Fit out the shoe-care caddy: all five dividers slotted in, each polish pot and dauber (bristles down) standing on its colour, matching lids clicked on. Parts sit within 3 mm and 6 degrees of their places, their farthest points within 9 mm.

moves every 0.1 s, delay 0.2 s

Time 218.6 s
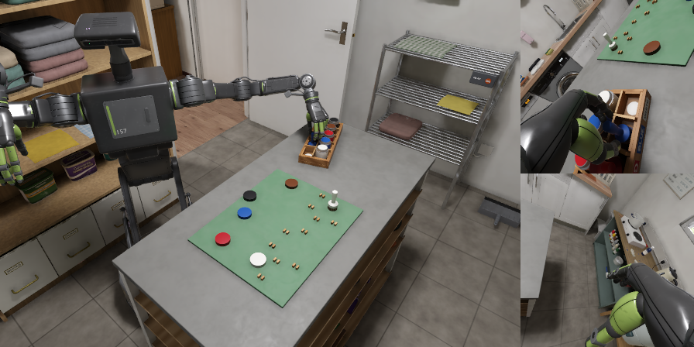C539 R353634424500600501534501406096t515488623i521606624m504606625r487607622l472604602e280623462 L560706576503600495464505593039t515480624i524427625m506427625r490460566l479462559e480673613

L500481497
L500471493
L501470482501499500500
L502483465501498501500
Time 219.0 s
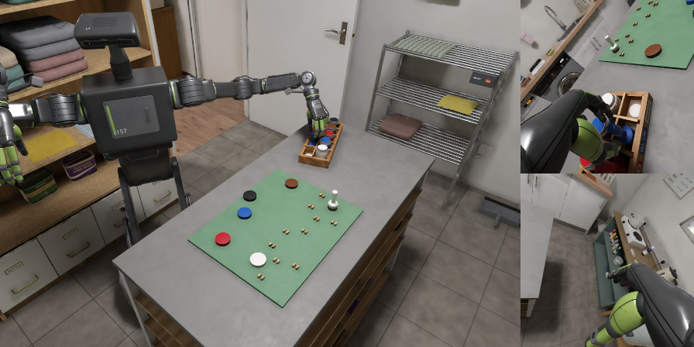C539 R353634424500600501534501406096t515488623i521606624m504606625r487607622l472604602e280623462 L560702576503600495464505593039t515480624i524427625m506427625r490460566l479461559e481671613

L503495452501497501500
L504499448501496500500
L504499447500496500500e516498487
L503499448500496500500e518496485
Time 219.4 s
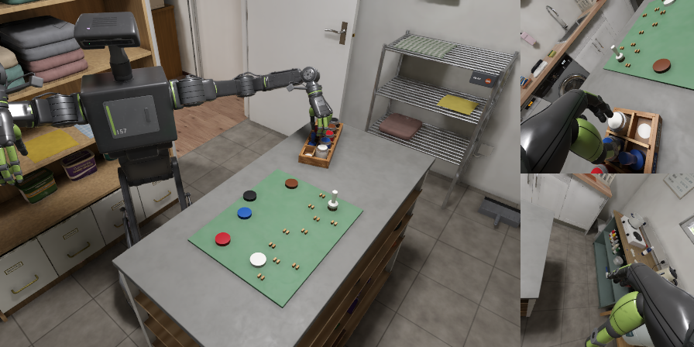C539 R353634424500600501534501406096t515488623i521606624m504606625r487607622l472604602e280623462 L561694562502600497462504592039t515480624i524427625m506427625r490459566l479461559e486667611

L503499448500497500500e519492484
L503499448500497500500e520490482
L503499449500496500500
L503499449500496500500
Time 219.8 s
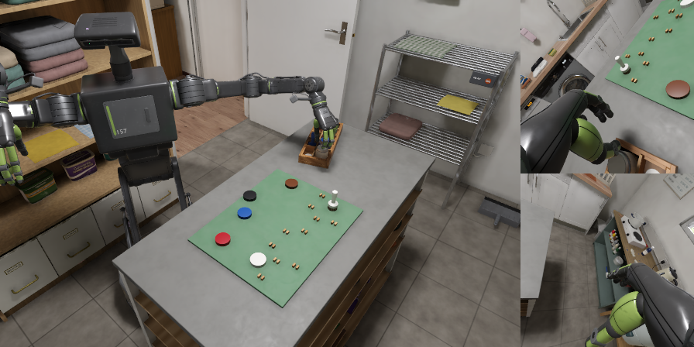C539 R353634424500600501534501406096t515488623i521606624m504606625r487607622l472604602e280623462 L563695539502600498456503590039t515480624i524427625m506427625r490459566l479461559e493664605

L503499449501497500500
L503499448501497500500
L503500448500496500500
L503501449500496500500
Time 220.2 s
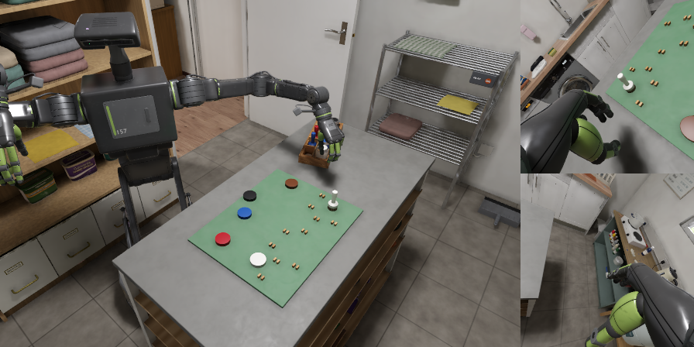C539 R353634424500600501534501406096t515488623i521606624m504606625r487607622l472604602e280623462 L564695517501600499452502588039t515480624i524427625m506427625r490459566l479461559e503657595

L503502452500496500500
L503504456500497500500
L502505463500498500500
L501507472500498500500
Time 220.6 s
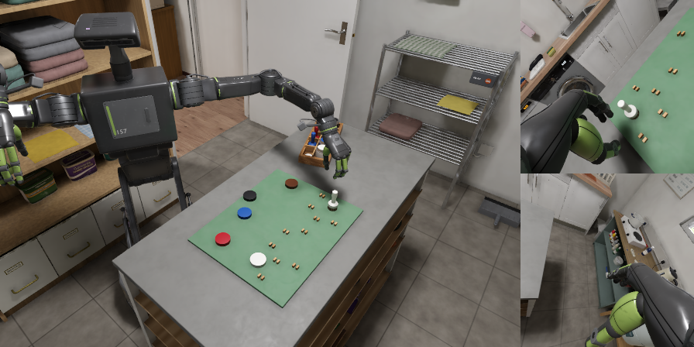C539 R353634424500600501534501406096t515488623i521606624m504606625r487607622l472604602e280623462 L566696495500600500447500585039t515480624i524427625m506427625r490459566l479461559e512648579

L500507482
L500505492
L499502498
L499500501
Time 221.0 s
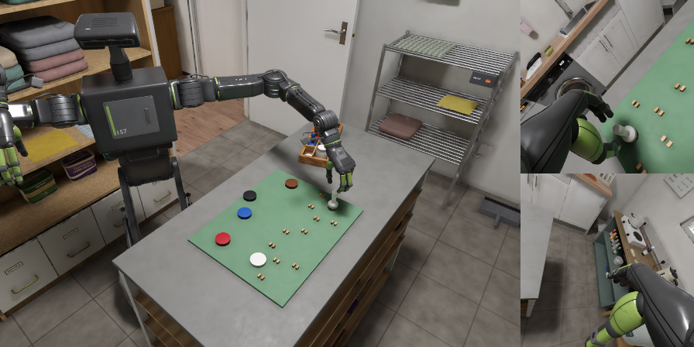C539 R353634423500600501534501406096t515488623i521606624m504606625r487607622l472604602e280623462 L566699481500600500444500583039t515480624i524427625m506427625r490459566l479461559e515644567

hold
hold
hold
hold
hold
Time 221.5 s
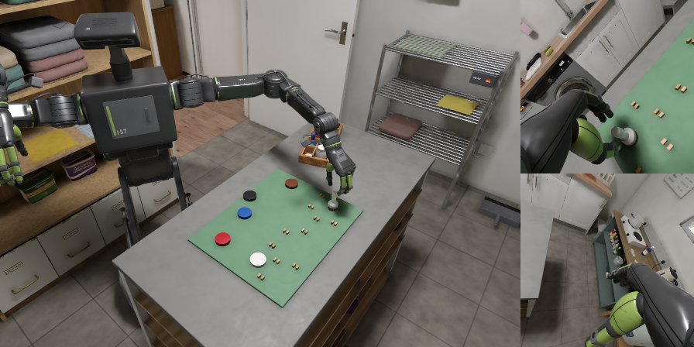C539 R353634423500600501534501406096t515488623i521606624m504606625r487607622l472604602e280623462 L567700481500600500444500583039t515480624i524427625m506427625r490459566l479461559e515644567

L498498502
hold
hold
hold
L500506501t500496500i500505500m500505500
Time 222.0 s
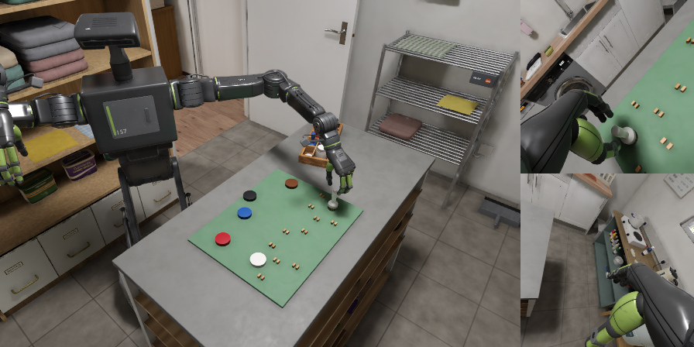C539 R353634424500600501534501406096t515488623i521606624m504606625r487607622l472604602e280623462 L566700481500600500444500583039t515480624i524427625m506427625r490459566l479461559e515644567

L500514501
L499515501t500496500i500505500m500505500
L499511501t500496500i500505500m500505500
L499505501500499499500i500505500m500505500
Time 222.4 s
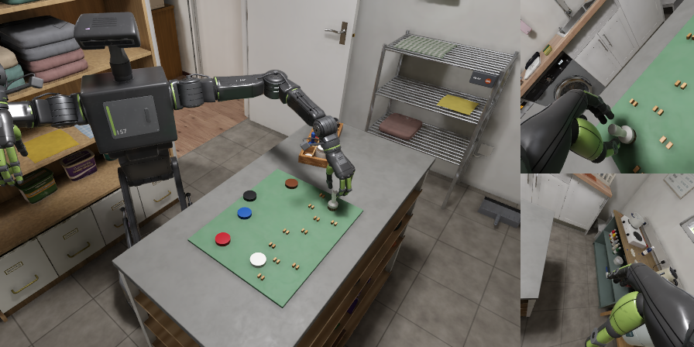C539 R353634423500600501534501406096t515488623i521606624m504606625r487607622l472604602e280623462 L567705481500600500445500583031t515477624i524431625m506431625r490459566l479461559e515644566

Lt500497500i500505500m500505500
L498498501500500500500t500497500i500505500m500505500
L499498501t500496500i500505500m500505500
Li500505500m500505500
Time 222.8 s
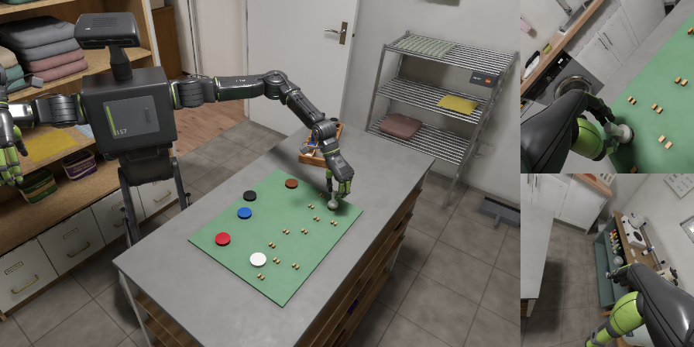C539 R353634424500600501534501406096t515488623i521606624m504606625r487607622l472604602e280623462 L567707481500600500444500583022t515473624i524436625m506436625r490459566l479461559e515645566

Lt500496500i500505500m500505500
Lt500496500i500505500m500505500
Lt500501500i500506500m500505500
L499497501t500497499i499502499m500502499
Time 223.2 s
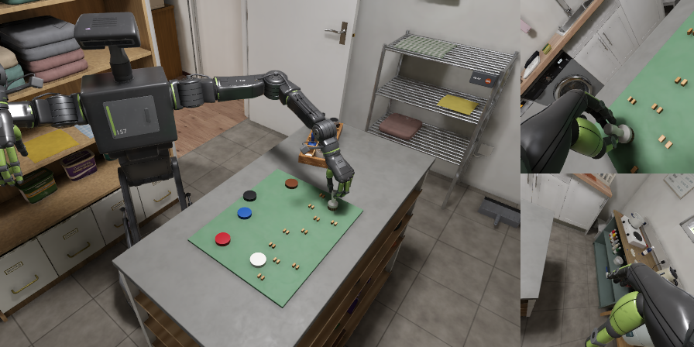C539 R353634423500600501534501406096t515488623i521606624m504606625r487607622l472604602e280623462 L567707481500600500444500583013t515470624i524442626m506442626r490459566l479461559e515645566

L499489501t501491497i498503498m500503497r500500498l500500498
L499479501t501484496i498503498m500503497r500500497
L498468505t501486496m500504498l501500497
L496461512500501500500i499506498m500505498r500500497
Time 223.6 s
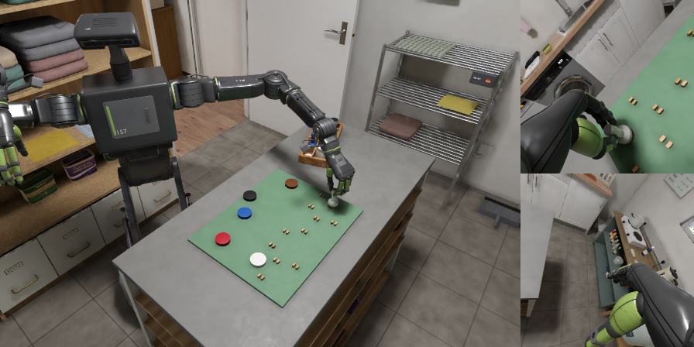C539 R353634424500600501534501406096t515488623i521606624m504606625r487607622l472604602e280623462 L567704481500600500444500583011t515470624i524443625m506444625r490459565l479461558e515645566

L493464527500503500500t501489497i499507497m499506497r500500497l501499498
L492472541500504500500l500500498
Re500500500 L491482549500504500500r500500497l500500498e486522537
L490490552500504500500m500506498l500500498
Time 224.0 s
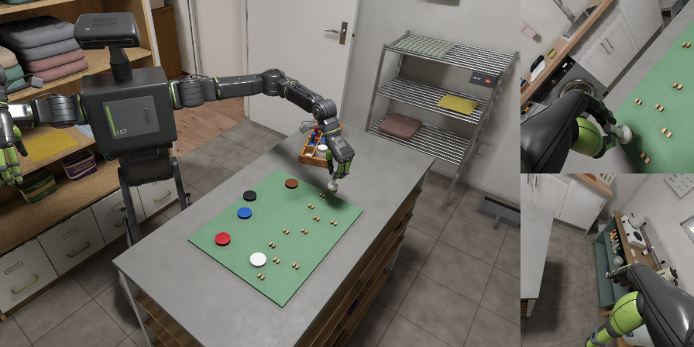C539 R353634423500600501534501406096t515488623i521606624m504606625r487607622l472604602e279623462 L565690490500600500446500584010t515468624i524443625m506443625r490460561l479460556e514645573

L489497553500504501500
L489499554501505501500r500499497l500499498
L489499553501505500500e478523528
L490499553500505500500e477523525
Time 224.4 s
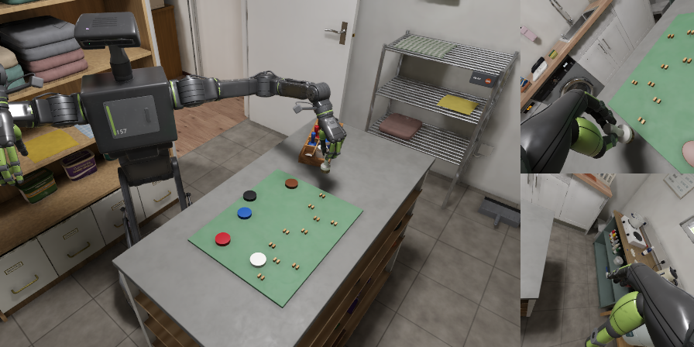C539 R353634424500600501534501406096t515488623i521606624m504606625r487607622l472604602e280623462 L562686512500600500451501587010t515468624i524443625m506443625r490460559l479460553e506656590

L490499553500505500500e477519523
L490499554501504500500t500489497r499499499l500499499e477515521
L490499553501504501500e478512519
L490500552500504501500e479510517
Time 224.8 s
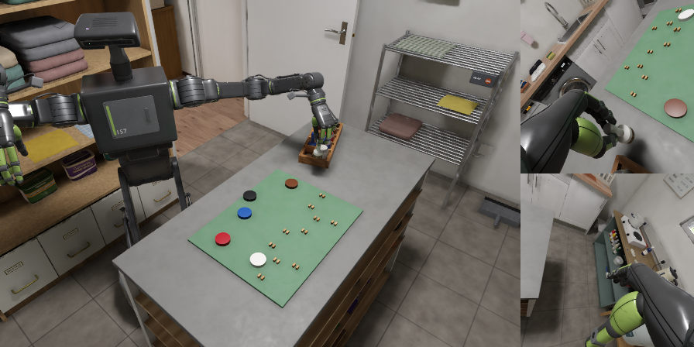C539 R353634424500600501534501406096t515488623i521606624m504606625r487607622l472604602e280623462 L558686536501600499458501591010t515468624i524443625m506443625r490459557l478459552e496665601

L491504546500504500500e481509514
L493509537500504500500e483508511
L495516521e489507506
L498518507
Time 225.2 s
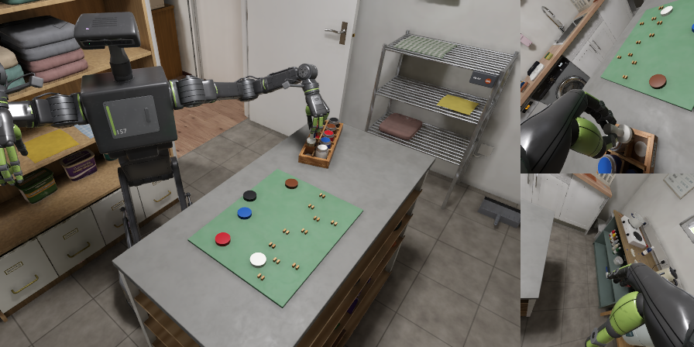C539 R353634424500600501534501406096t515488623i521606624m504606625r487607622l472604602e280623462 L554688557501600499463501593010t515468624i524443625m506443625r490458556l478459551e487670609

L500514500501500500500
L500508499
hold
hold
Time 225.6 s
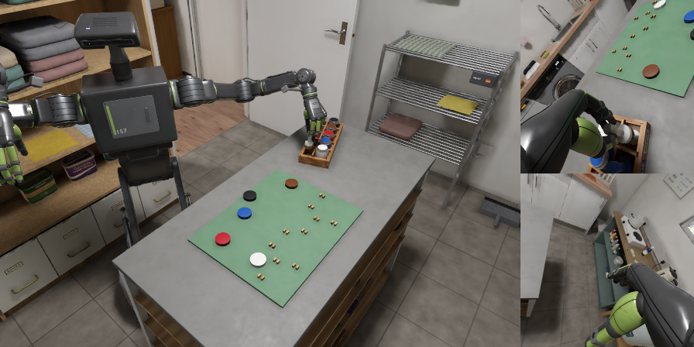C539 R353634424500600501534501406096t515488623i521606624m504606625r487607622l472604602e280622462 L554695561500600500464500593010t515468624i524443625m506443625r490458556l478459551e483673611

L499499499
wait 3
L500499498
hold
hold
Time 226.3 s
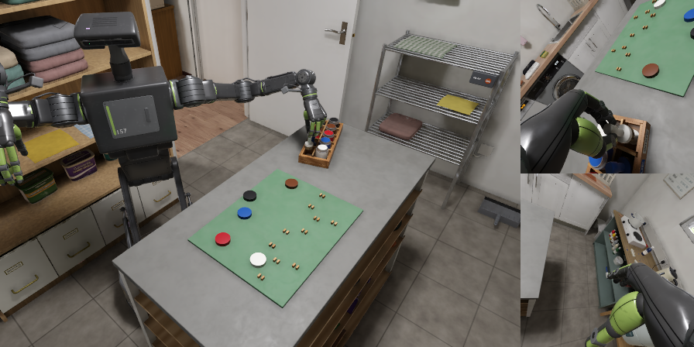C539 R353634424500600501534501406096t515488623i521606624m504606625r487607622l472604602e280622462 L554695561500600500464500593010t515468624i524443625m506443625r490458556l478459551e483673611

L499499499
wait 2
L500500500501500499500
L500504500502500498500
L500511499
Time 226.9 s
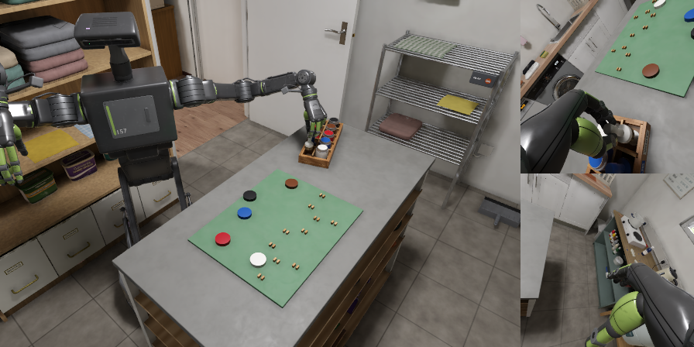C539 R353634424500600501534501406096t515488623i521606624m504606625r487607622l472604602e280622462 L554696561501600500464500593010t515468624i524443625m506443625r490458556l478459551e483673611

L499516499
L499517499
L499514500
L500510500
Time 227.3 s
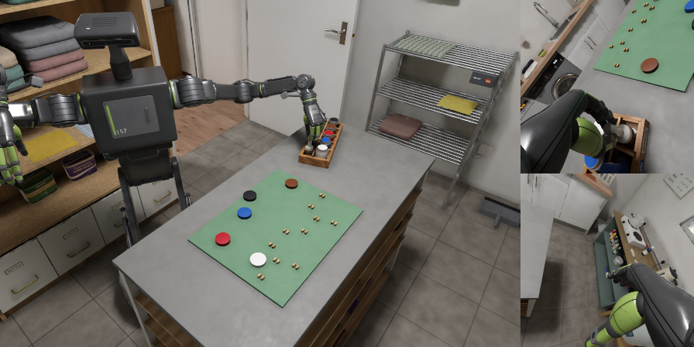C539 R353634424500600501534501406096t515488623i521606624m504606625r487607622l472604602e280622462 L554701561502600502464499593010t515468624i524443625m506443625r490458556l478459551e482674611

L499508499
L499504499i499505499r500499500
hold
hold
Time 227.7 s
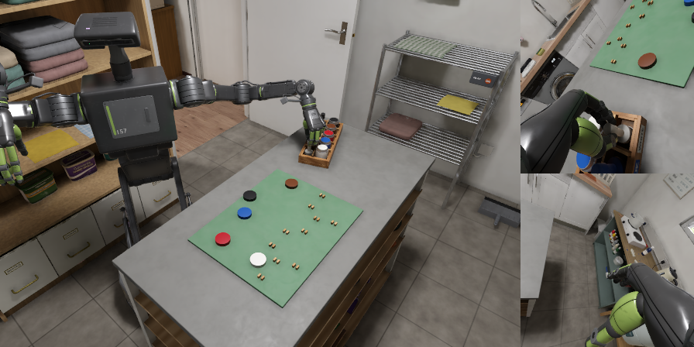C539 R353634424500600501534501406096t515488623i521606624m504606625r487607622l472604602e280622462 L554706561502600501464499593010t515468624i524443625m506444625r490458556l478459551e481676611

hold
Lt500494499i499503499m500503499
Lt500501500i500500499m500501500
Lt500502500i500498500m500498500
Lt500504500i500495500m500496500
Lt500510500i500486500m500486500r500501502l500501501
Lt500521500i499479500m500478500r500500504l501503503
Lt500522500i500476500m500474500r500501503l501502505
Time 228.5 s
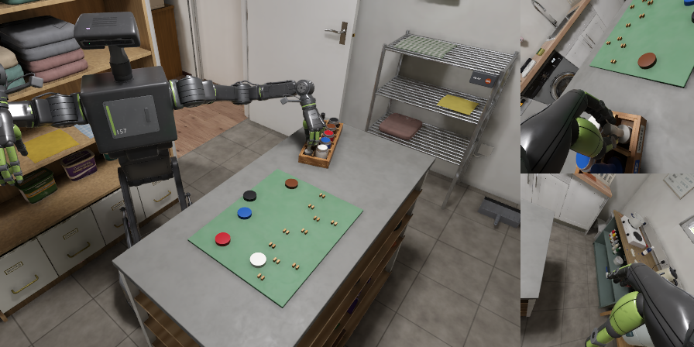C539 R353634424500600501534501406096t515488623i521606624m504606625r487607622l472604602e280622462 L554706561502600502464499593015t515471624i524441625m506442625r490457556l478459551e481676611

Lt500515500i500482500r500502506
Lr500502505
Lr500501505l500500502
Lr500500502l500500502
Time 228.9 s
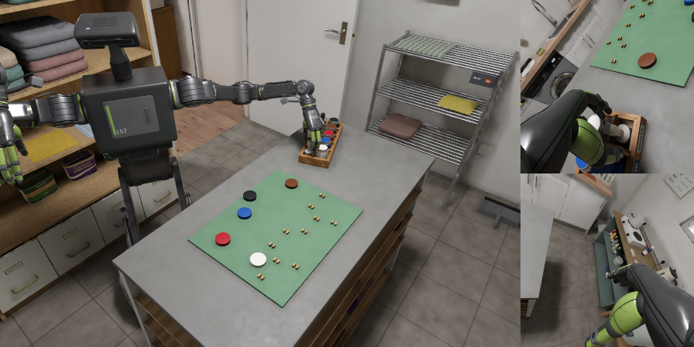C539 R353634424500600501534501406096t515488623i521606624m504606625r487607622l472604602e280622462 L554706561502600502464499593062t515493624i524416626m506415625r490459560l479461555e481676611

Lr500500502
Ll500500502
hold
L500498499
L500497500l501500501
L499493500
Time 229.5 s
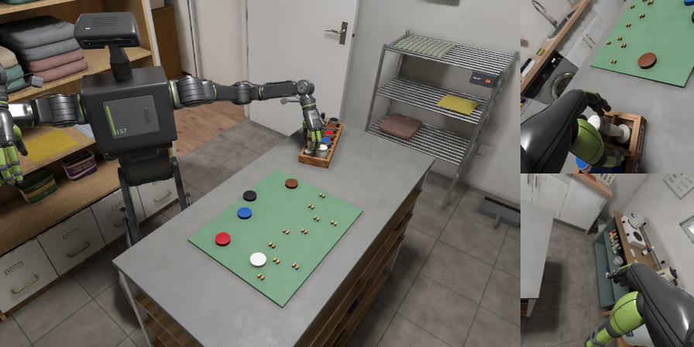C539 R353634424500600501534501406096t515488623i521606624m504606625r487607622l472604602e280622462 L554706561502600502464499593067t515494624i524412625m506413625r490460566l478461559e481676611

L499488499e502499499
L495483494500501500500e503498499
L486481485500504500500e501498500
L477484476500507500500e499500501
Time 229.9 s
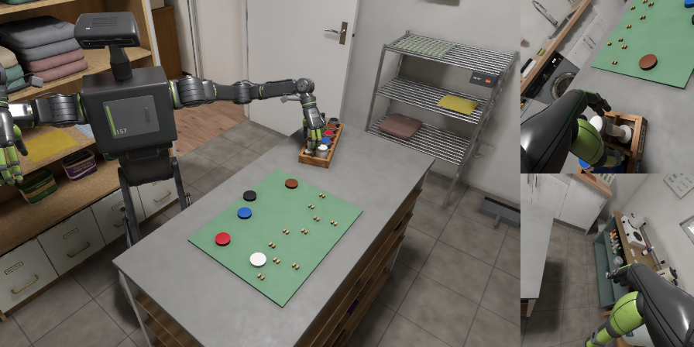C539 R353634424500600501534501406096t515488623i521606624m504606625r487607622l472604602e280622462 L554704561502600501464499593067t515494624i524412625m506413625r490460566l479461560e481676611

L469492468500508500500e497503501
L465498464500509501500e497504500
L465499463499510501500e499503499
L465500463499510501500e501502498
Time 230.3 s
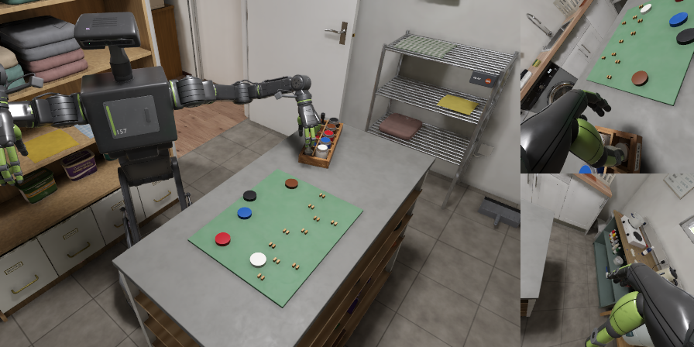C539 R353634424500600501534501406096t515488623i521606624m504606625r487607622l472604602e280623462 L545698551502600501472499596067t515494624i524412625m506413625r490460566l479461560e481676611

L465500463500510501500e504502497
L465499463500510500500e507500495
L465500463499510500500e509499493
L465500464499510501500e511497493
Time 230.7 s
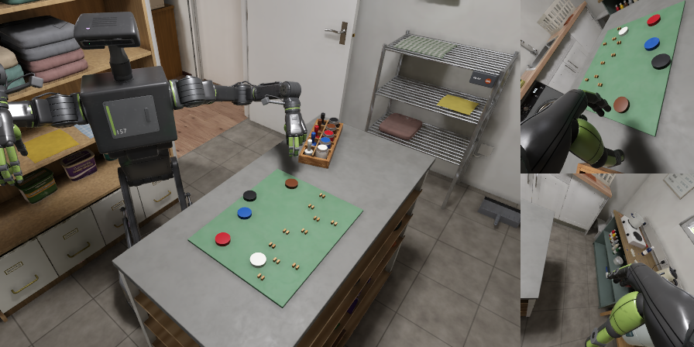C539 R353634424500600501534501406096t515488623i521606624m504606625r487607622l472604602e280623462 L530698535502600501487499599067t515494624i524412625m506413625r490460566l479461560e481677610

L465501464499510501500e514495491
L466503464499510501500e517493487
L466505464499509501500e518492486
L466508464500509501500e521489484
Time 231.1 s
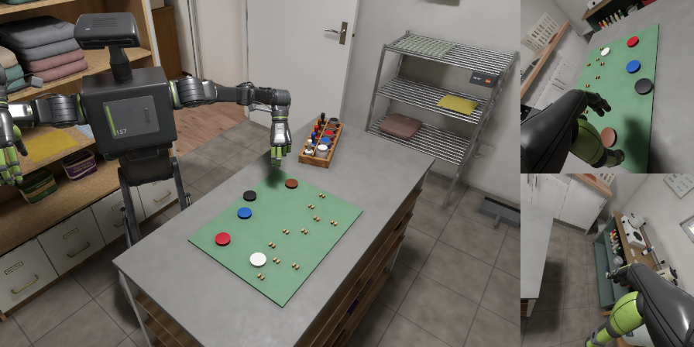C539 R353634424500600501534501406096t515488623i521606624m504606625r487607622l472604602e280623462 L514699520502600500502500600067t515494624i524412625m506413625r490460566l479461560e486675607

L466513465500509500500e522487482
L470519469499509500500e521483483
L477524476499507500500e520475486
L484525484499504501500e516474488
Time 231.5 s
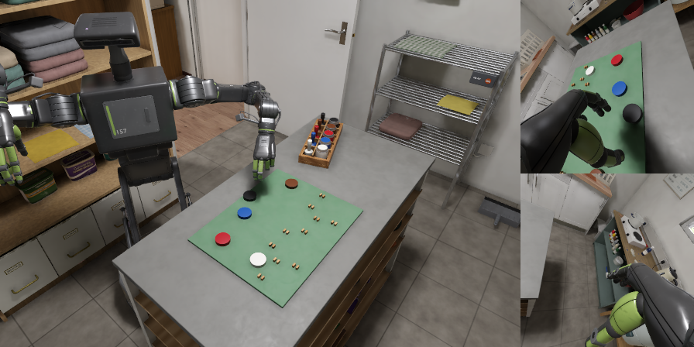C539 R353634424500600501534501406096t515488623i521606624m504606625r487607622l472604602e280622462 L499703504501600501516499599067t515494624i524412625m506413625r490460566l479461560e496670600

L491523491499502501500e511480491
L497517497499501500500e506486495
L499510500e503492497
L500503500e501496499
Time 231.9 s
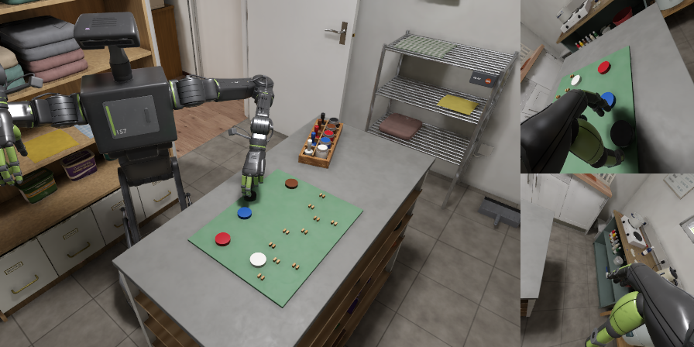C539 R353634424500600501534501406096t515488623i521606624m504606625r487607622l472604602e280623462 L492713496500600500524500597067t515494624i524412625m506412625r490460566l479461560e503660594

hold
hold
hold
hold
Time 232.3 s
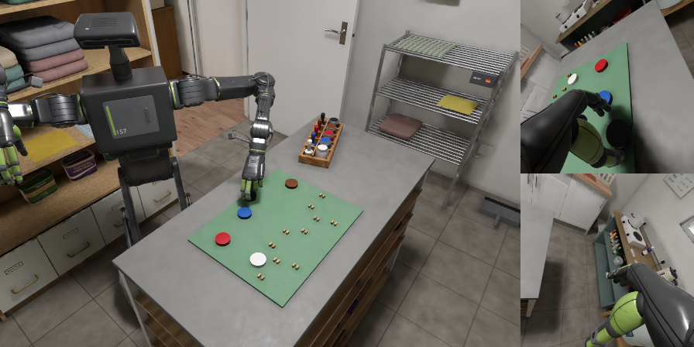C539 R353634424500600501534501406096t515488623i521606624m504606625r487607622l472604602e280622462 L491716496500600500524500597067t515494624i524412625m506412625r490460566l479461560e504658594

hold
hold
L500500501
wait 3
L499507501t500495500i500505500m500505500e502494499
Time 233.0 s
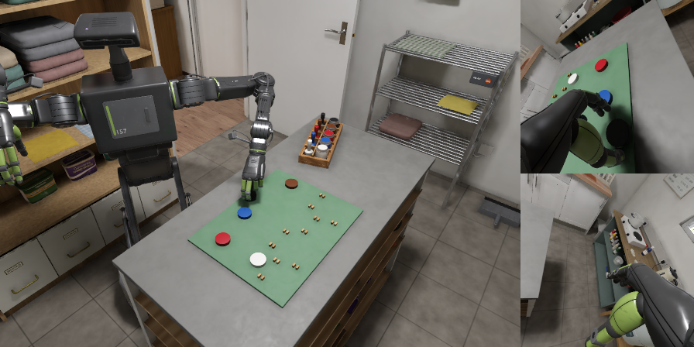C539 R353634424500600501534501406096t515488623i521606624m504606625r487607622l472604602e280622462 L492716496500600500524500597067t515494624i524412625m506412625r490460566l479461560e504658594

L499515501e504491495
L500515501501500499500t500495500i500505500m500505500e505491495
L500510500t500496500i500505500m500505500e504494496
L499505500t500496500i500505500m500505500e503495497
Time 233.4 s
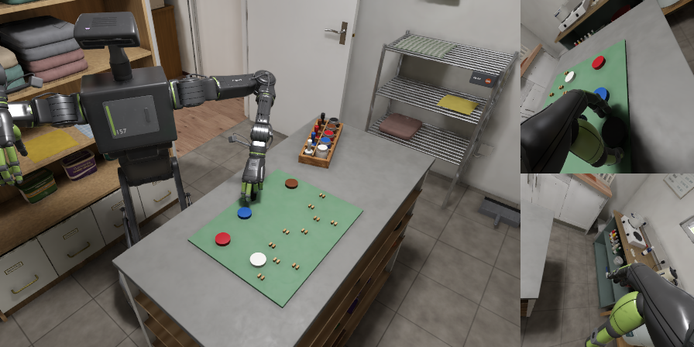C539 R353634424500600501534501406096t515488623i521606624m504606625r487607622l472604602e280622462 L492721496500600500524500597059t515490624i524416625m506417625r490460566l479461560e504656593

Lt500496500i500505500m500505500e501498499
L500501502500500500500t500496500i500505500m500505500
L500501502t500496500i500505500m500505500
Lt500496500i500505500m500505500
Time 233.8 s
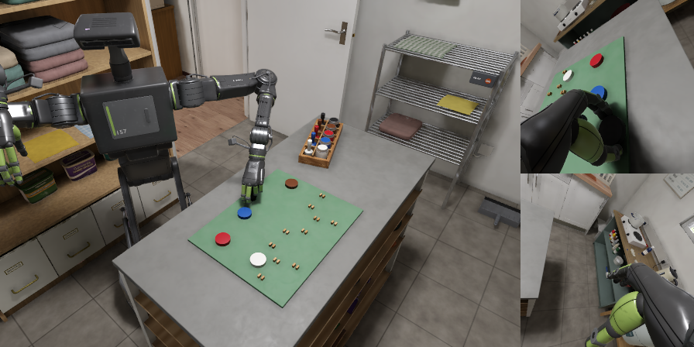C539 R353634424500600501534501406096t515488623i521606624m504606625r487607622l472604602e280623462 L491722496501600500524500597050t515486624i524421625m506421625r490460566l479461560e506654591

Lt500501500i500505500m501500500
Li500506500
Lt500492499i499504499m500504499
L500499501t502475495i498511498m499512497r500500497l500500498
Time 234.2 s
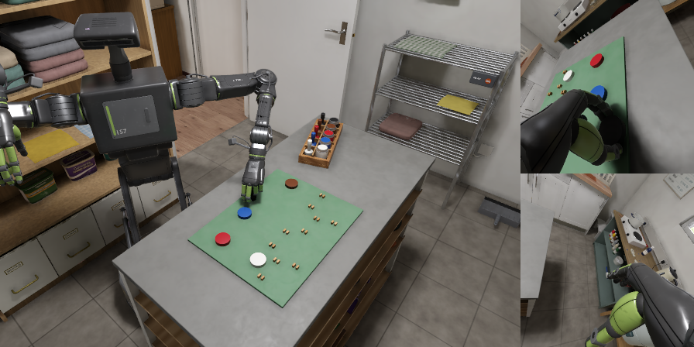C539 R353634424500600501534501406096t515488623i521606624m504606625r487607622l472604602e280623462 L492722496501600499524500597047t515486625i524424626m507424625r490460566l479461560e505654592

L500490501t503462489i498518496m499518494
L500479501t504460487i498519495m499519493r500500497l501500497e498496504
L505467501500498500500t504460487i498521495m499521493r500500497l501499497
L512461503500495500500r500500497
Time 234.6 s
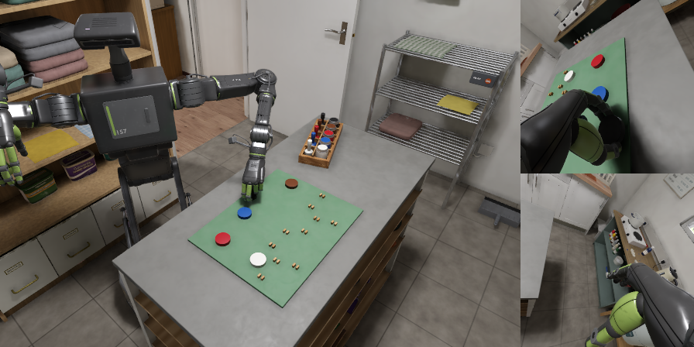C539 R353634424500600501534501406096t515488623i521606624m504606625r487607622l472604602e280623462 L492720496501600500524500597042t515482624i524426625m506425625r490460564l479461558e505654592

L526464506500490500500t503461487r500500497l500500498
L539473511500486500500r500500497l500500498
L547484514500483500500e490508512
L550492516500481500500r500499497l500499498e491508510
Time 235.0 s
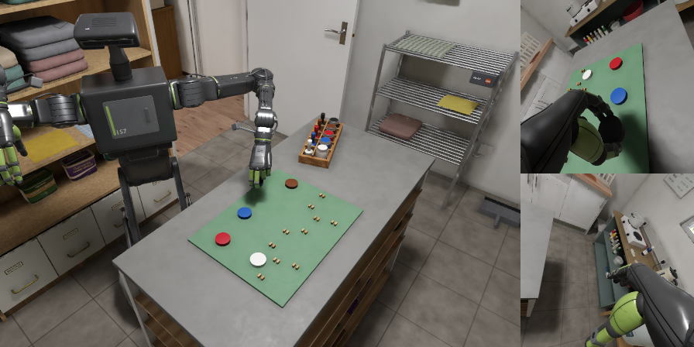C539 R353634424500600501534501406096t515488623i521606624m504606625r487607622l472604602e280623462 L500705498501600500513500599042t515483624i524426625m505426625r490460561l479460555e502654597

L550497518500481500500e493505507
L549499520500481500500e494503506
L548500522500481499500r500499499l500499498e494502507
L546499524500481499500e495502505
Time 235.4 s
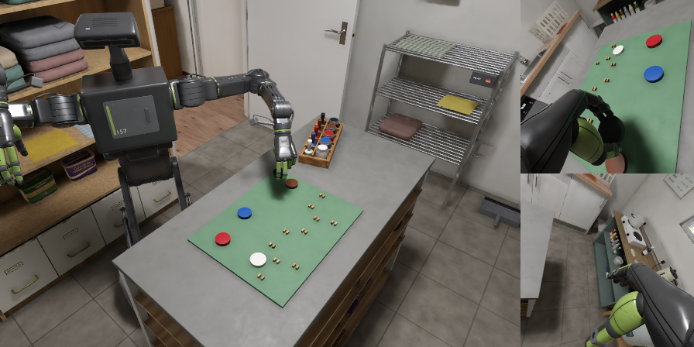C539 R353634424500600501534501406096t515488623i521606624m504606625r487607622l472604602e280623462 L522702505500600500486500599042t515483624i524427625m505426625r490459558l479459553e499657601

L545499527501481499500e495503505
L544498529500481499500r499499499
L542499532500481500500
L540499534500481500500
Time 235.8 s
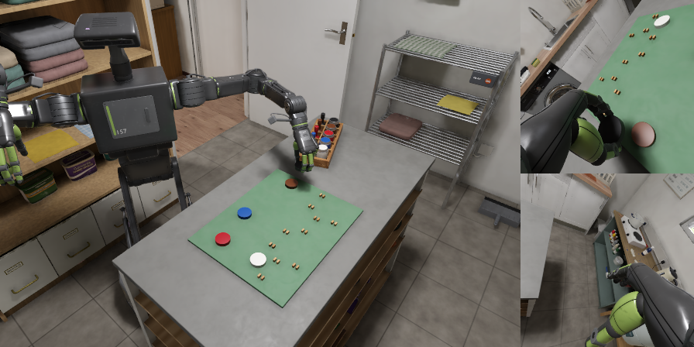C539 R353634424500600501534501406096t515488623i521606624m504606625r487607622l472604602e280622462 L543702516500600500458500591042t515483624i524427625m505426625r490459557l478459551e496658604

L538499536500481499500e496502504
L536499538501481499500e496505503
L533499540501481499500
L531498542500481499500
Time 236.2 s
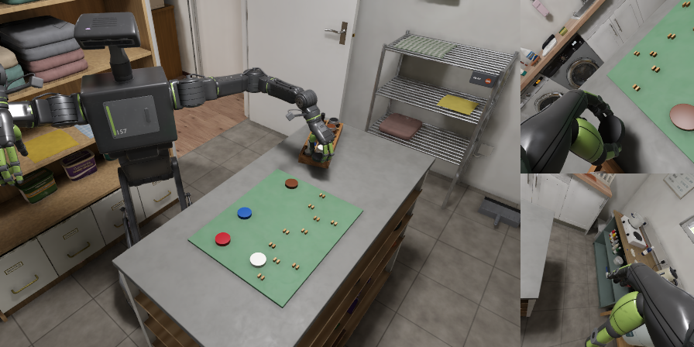C539 R353634424500600501534501406096t515488623i521606624m504606625r487607622l472604602e280623462 L561702531500600500434500575042t515483624i524427625m505426625r490458556l478459551e494658606

L527499545500481500500
L525498546500481500500
L522498547501481499500e496501504
L519499548501481499500e494502505
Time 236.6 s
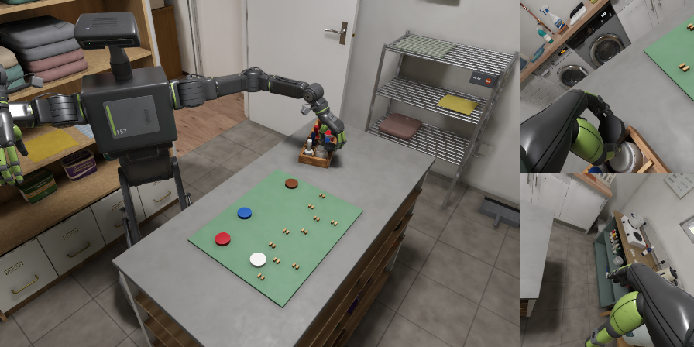C539 R353634424500600501534501406096t515488623i521606624m504606625r487607622l472604602e280623462 L574702550500600499415500552042t515483624i524427625m505426625r490458556l478459551e492658608

L517499549500481500500e495501504
L515498551500481500500
L512498551501481499500
L509498552501481499500
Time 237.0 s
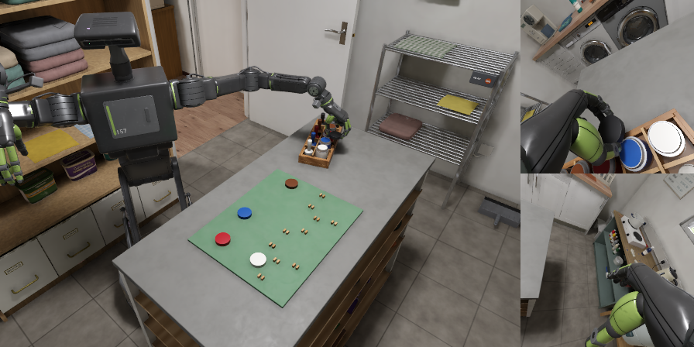C539 R353634424500600501534501406096t515488623i521606624m504606625r487607622l472604602e280622462 L583702572500600499403500526042t515483624i524427625m505426625r490458556l478459551e490659610

L506498551500481500500
L505499551500482500500t502460486m501519493r500499499
L503500547501483500500
L502500542501485500500e499501500
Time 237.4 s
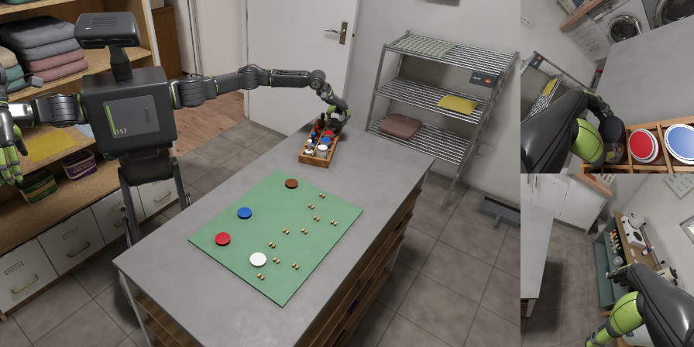C539 R353634424500600501534501406096t515488623i521606624m504606625r487607622l472604602e279623462 L587702595500600499400500497042t515483624i524427625m505426625r490458556l478459551e488657612

L501501533500488499500
L500502523500491499500
L499503512501495500500t506461487
L499503503
